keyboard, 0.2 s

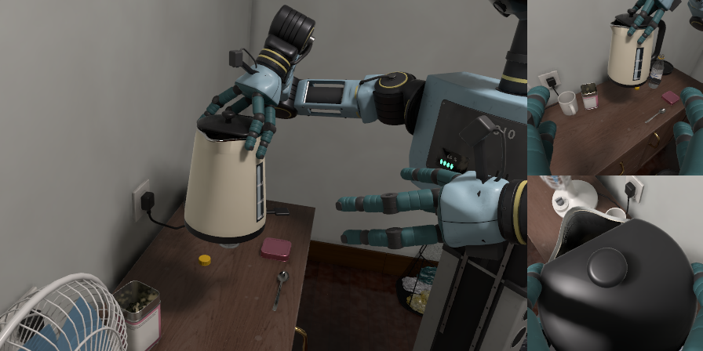R -36 265 732, -42 82 -39, -67 0 74, 112, tips 19 -67 130, 19 70 128, -19 66 131, -19 -63 132. L 159 230 445, -64 35 68, 72 -1 69, 112, tips 19 66 131, 19 -66 131, -19 -66 131, -19 66 131. Camera 679, 3 42 91, 100 -8 0

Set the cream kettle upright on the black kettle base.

R> a7 r4 w46 e8 x5
